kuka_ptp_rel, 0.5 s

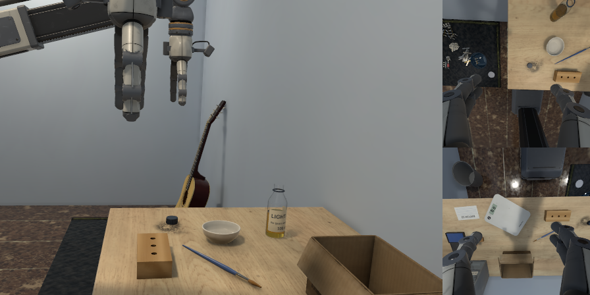R joints 15 113 144 0 -113 -107, 553 -307 316, 0 0 -100, -3 100 0, 115, tips 0 -67 146, 12 65 147, -12 65 147. L joints 4 108 219 1 -107 86, 664 205 297, 3 -1 -100, -1 -100 1, 116, tips 0 67 146, 12 -66 147, -12 -66 147. Torso joints 615. Camera 562 -820 350, 20 97 -17, 98 -19 6

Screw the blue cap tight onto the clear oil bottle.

R: PTP_REL {A1 -10.09, A2 -3.22, A3 -5.7, A4 0.29, A5 3.06, A6 -8.11}
R: GRIP(82.7)
R: SET_thumb({thumb_x 0.0, thumb_y 9.4, thumb_z 0.0})
R: SET_index({index_x 0.0, index_y -17.5, index_z 0.0})
R: SET_middle({middle_x 0.0, middle_y -17.5, middle_z 0.0})
L: PTP_REL {A1 4.25, A2 -1.84, A3 -50.1, A4 6.56, A5 14.04, A6 -8.70}
L: GRIP(88.4)
L: SET_thumb({thumb_x 0.0, thumb_y -9.3, thumb_z 0.5})
L: SET_index({index_x 0.0, index_y 9.7, index_z 0.4})
L: SET_middle({middle_x 0.0, middle_y 9.7, middle_z 0.4})
